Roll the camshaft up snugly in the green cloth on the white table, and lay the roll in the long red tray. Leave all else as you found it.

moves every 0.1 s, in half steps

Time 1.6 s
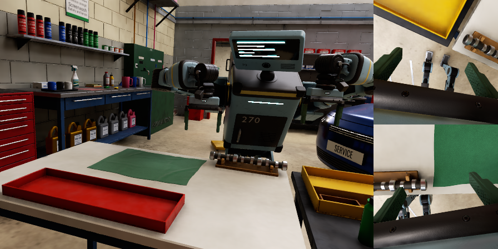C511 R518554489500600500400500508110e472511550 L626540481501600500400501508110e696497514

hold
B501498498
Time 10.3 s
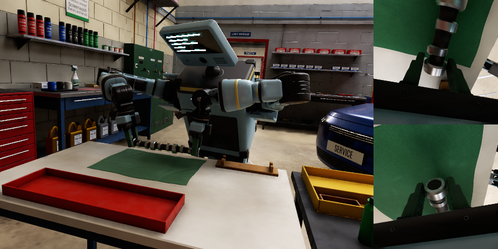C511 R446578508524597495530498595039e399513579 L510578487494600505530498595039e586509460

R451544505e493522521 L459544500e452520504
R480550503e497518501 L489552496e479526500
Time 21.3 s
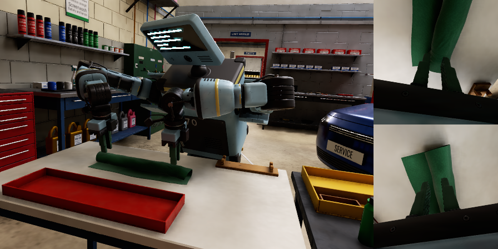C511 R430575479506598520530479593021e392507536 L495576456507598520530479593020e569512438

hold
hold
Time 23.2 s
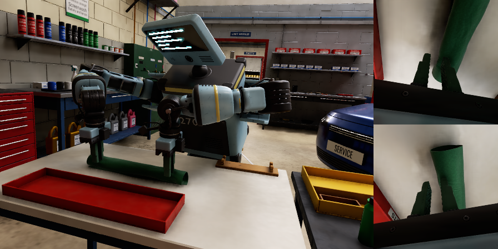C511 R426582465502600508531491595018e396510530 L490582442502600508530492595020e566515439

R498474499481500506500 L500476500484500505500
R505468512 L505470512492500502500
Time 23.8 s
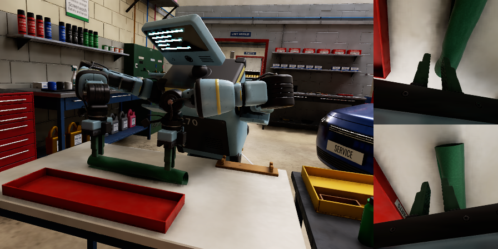C511 R426577465500600500531500595021e394508534 L490578443500600500530500595020e568511439

hold
hold
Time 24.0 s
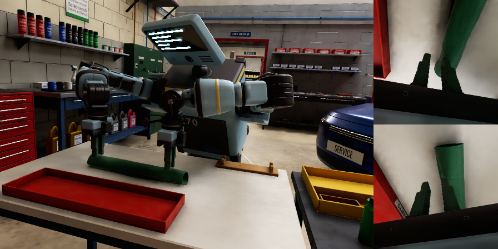C511 R426577466500600500531500595021e394508534 L490577443500600500530500595020e568511439

R504498514500500500540 L505498512500500500540e504488502
R509498530500500500540 L509498525500500500540
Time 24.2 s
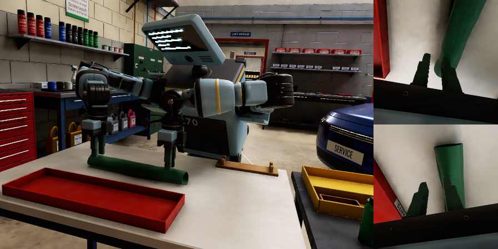C511 R426577467500600500531500595035e393507535 L491578444500600501531499595027e568510439

R512504536500500500533 L511504534500500500540
R511516534 L510516531500500500527
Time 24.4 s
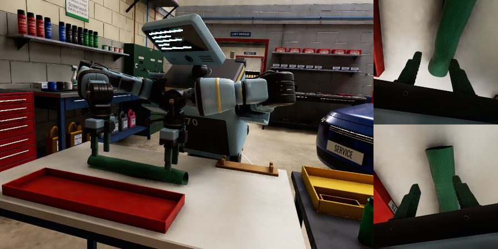C511 R427577471500600500531500595064e392507537 L492578447500600500530500595056e569510439

R506532519 L506532519
R501544507 L501544507
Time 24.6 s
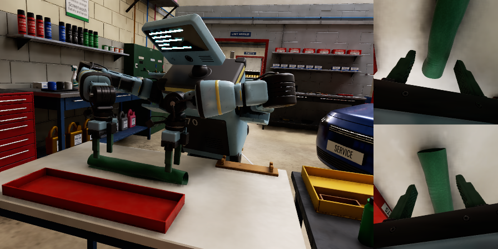C511 R428580473500600500531500595068e391508538 L493581450500600500530500595068e569511439

R500548500e501518489 L500548500
R500542500e503510490 L501542498
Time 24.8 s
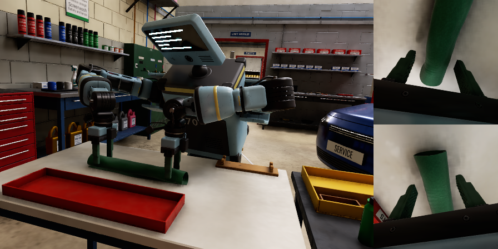C511 R428585473500600500531500595068e391511537 L493586450500600500530500595068e568514439

R500524500e500510496 L500524500
Re501502498
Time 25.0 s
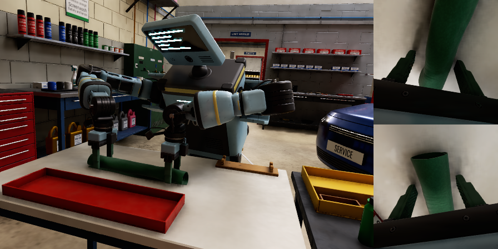C511 R428588473500600500531500595068e391512537 L493589450500600500530500595068e568516438

hold
hold
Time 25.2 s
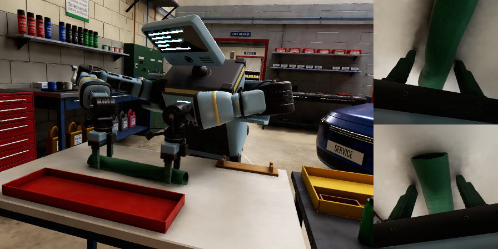C511 R428588473500600500531500595068e391511537 L493589450500600500530500595068e568516438

hold
hold
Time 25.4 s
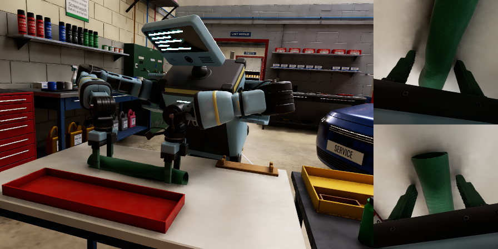C511 R428588473500600500531500595068e391511537 L493589450500600500530500595068e568516438

R500502500500500500460 L500500500500500500460
R500502500500500500460 L500500500500500500460
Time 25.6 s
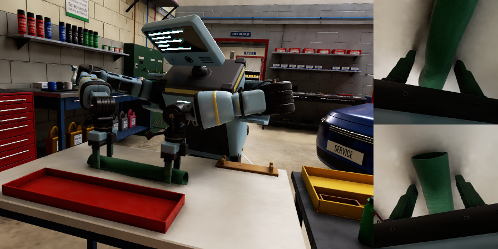C511 R428588473500600500531500595060e391511537 L493589450500600500530500595064e568516438

R500500500500500500460 L500500500500500500460
R500500500500500500460 L500500500500500500460
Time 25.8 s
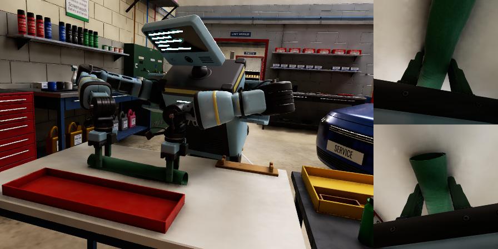C511 R428588473500600500531500595041e391511537 L493589450500600500531500595041e568516438

R500500500500498500490 L499500497500500500490
R500500500500498500490 L499500497500500500490
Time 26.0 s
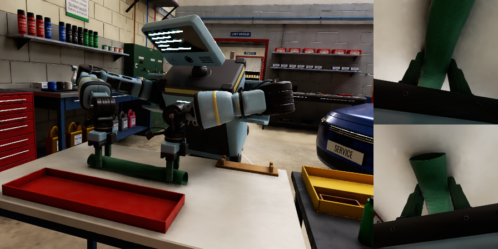C511 R428588473500600500531500595041e391511537 L493589450500600500531500595041e568516438

R500484500500498500490 L499486497500500500490e499488502
R501458498e502490501 L499460497e504472505
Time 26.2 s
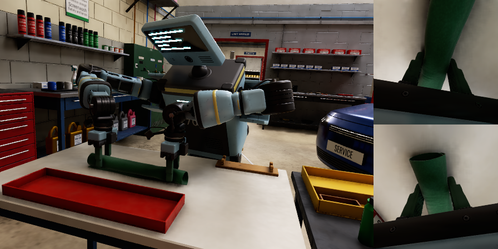C511 R428587473500600500531500595041e391511537 L493588449500600501531499595041e568516439

R499432497e500474512 L499432497e509460505
R501416498e502466513 L499414497
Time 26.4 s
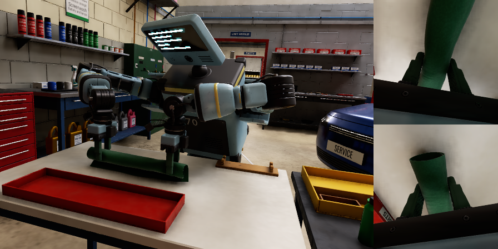C511 R428579473500600500531500595041e391509538 L493580449500600501531499595041e569512439

R492416477497498501500e509466500 L492418477497498501500
R479440443495496502500e516482479 L480442446494498503500
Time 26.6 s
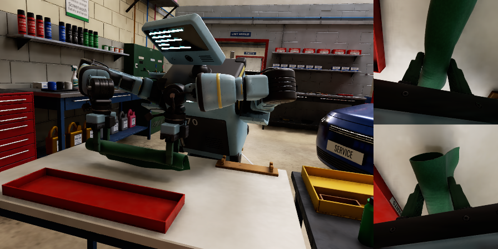C511 R427571469500600499531501595041e392505538 L491572446499600499531501595041e569507440

R468472416492496502500e523494462 L468470421492496502500
R463492405489496503500e527506451 L465490410489496503500
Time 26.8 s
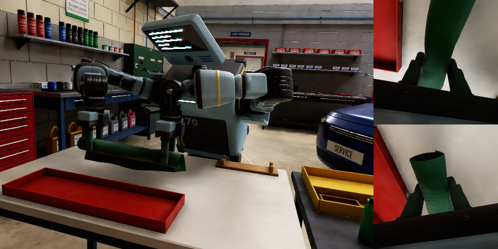C511 R423569460499600496530504595041e394505534 L488570437499600496530504595041e567507440

R463498405489496503500e530514446 L463496409489496503500
R464498403489496503500e535514444 L464498407489496503500
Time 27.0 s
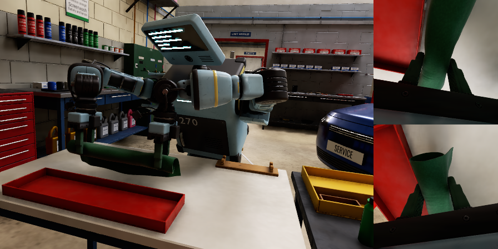C511 R419570449498600493530508595041e398506528 L484571427498600493529507595041e563508441

R464498403488494505500e540518440 L464498407488496505500
R463498400488494505500e546520441 L464498407488496505500
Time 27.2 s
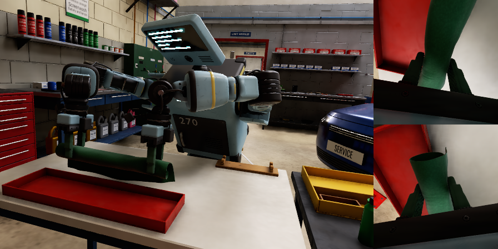C511 R415570438497599489528512595041e402508522 L480571417497599489528511595041e559510441

R465498406491496504500e554524438 L464498412488496505500
R467498414491496504500e559524439 L467496418488494505500
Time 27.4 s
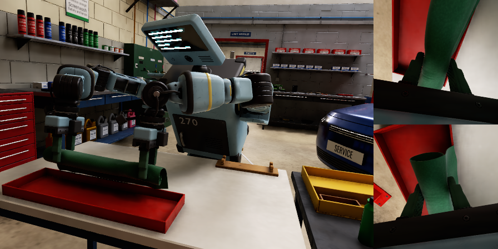C511 R411570428496599486528515595040e408511515 L476572407496599485527515595041e553512442

R472496421491496504500 L470496426491496504500
R477494433491496504500 L475494436491496504500
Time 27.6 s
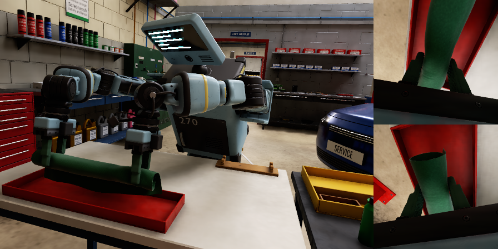C511 R408570420495598483527518595041e414514508 L473572400495598483526518595041e547514444

R483496447494496503500 L479498450494496503500
R490496469 L488494468
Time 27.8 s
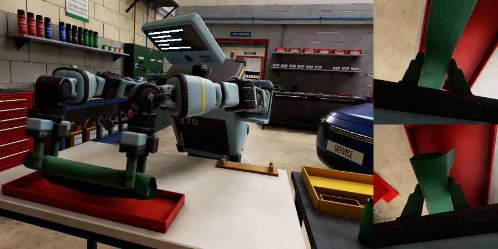C511 R406571415495598481526520594041e422517503 L472572395495598481526519595041e542516446

R499496490 L496494491496498503500
L500492500
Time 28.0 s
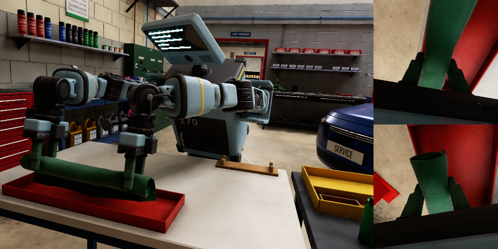C511 R405571415495598481526520594041e425519501 L471572394494598480526521594041e540517447

hold
hold
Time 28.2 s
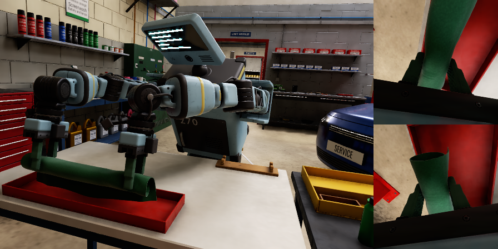C511 R405571415494598480526520594040e426519501 L471572394494598480526521594041e541517447

hold
hold
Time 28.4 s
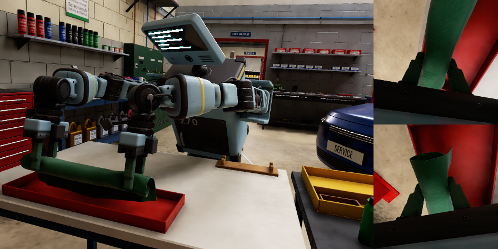C511 R405571415494598480526520594040e425519501 L471572394494598480526521594041e541517447

hold
hold
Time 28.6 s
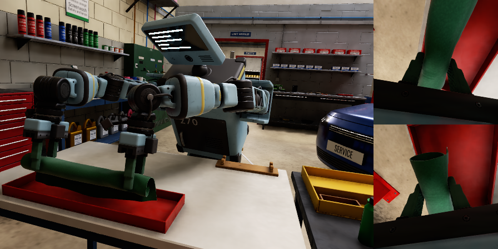C511 R405571415494598480526520594040e425519501 L471572394494598480526521594041e541517447

hold
hold
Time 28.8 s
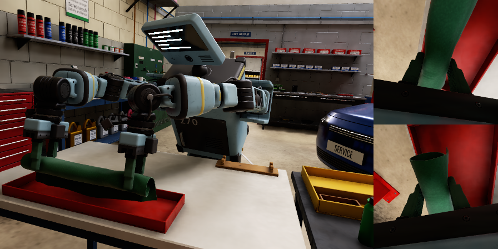C511 R405571415494598480526520594040e425519501 L471572394494598480526521594041e541517447

R504516502 L499514502
R503536504 L501536503
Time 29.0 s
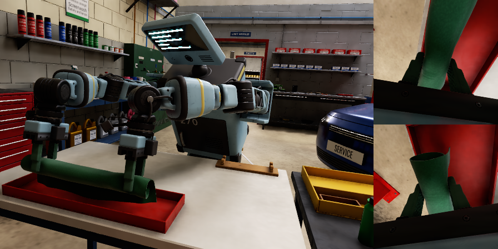C511 R405574415494598480526520594040e425519501 L471575394494598480526521594041e541517447

R504542509 L503540511
R507532517 L506530519
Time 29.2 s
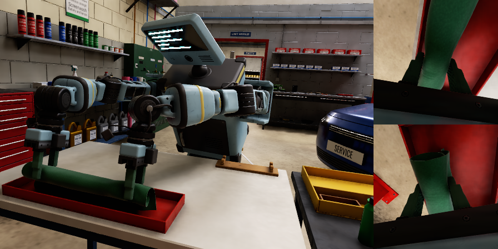C511 R406579415494598481526520594040e423521502 L472580395494598480526521594041e542520446

R511522526 L506520526
R511518529 L508516527500498500500e519500490
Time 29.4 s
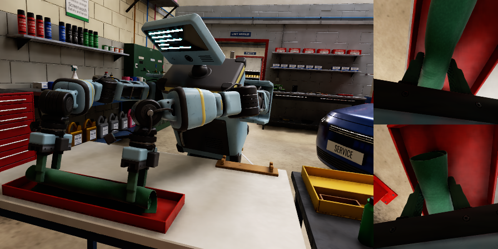C511 R406581418494598480526521594040e418521505 L472582398494598480526521594041e544521445

R510518528e463492525 L508516527e518496492
R511520526e469494524 L508518527e518500492
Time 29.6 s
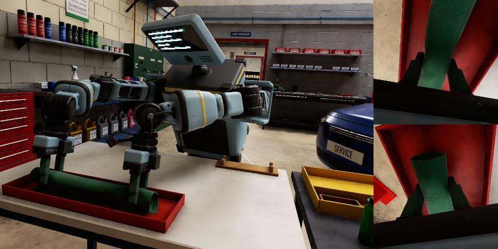C511 R407584421494598480526521594040e414521508 L473585401495598480526521594041e546521444

R511516526e472496521 L508516527e518502492
R509514525e478498520 L507512524e514498492
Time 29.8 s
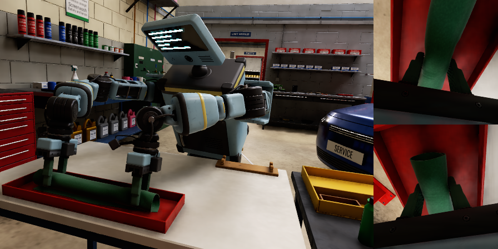C511 R408586423494598480526521594040e411521510 L474587403495598480526521594041e548521443

R507506517e486496513 L505504516e507496495
Re495498504 L502502508e505498498
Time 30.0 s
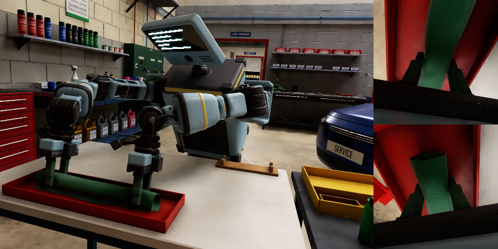C511 R408587425494598480526521594040e409520512 L474587404494598479526521594041e549521442

Le503502499
hold
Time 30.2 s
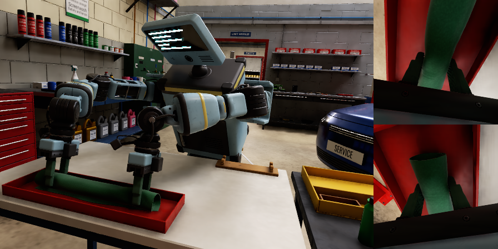C511 R408587425494598480526521594040e409521512 L474587404494598479526521594041e550521442

R502504501500496500520 L501506503502498501519
hold
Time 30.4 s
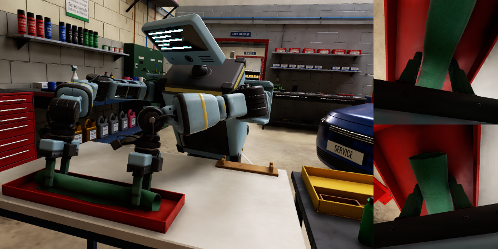C511 R409587425494598480526521594051e409521512 L474588405494598480526521594054e550521442

R502502501
hold
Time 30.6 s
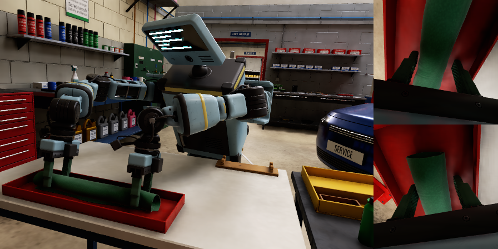C511 R409587425494598480525521595060e409521512 L474588405494598480525521594060e550521442

R499498502 L502498501
R502478505 L502478505
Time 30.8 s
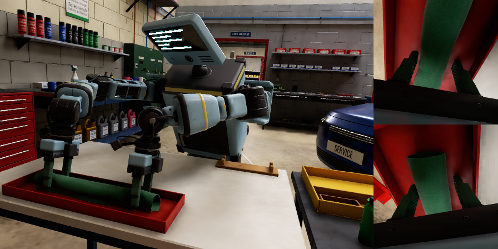C511 R409587425494598480525521595060e409521512 L474588405494598480525521595060e550521442

R503452511 L503452511
R504434518e489456517 L507434517e514456499
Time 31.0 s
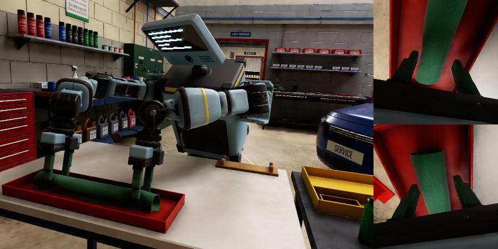C511 R409580426494598480525521595060e408518513 L475581406494598480525521595060e551519442

R506428526 L508428527
R512430541 L514428542
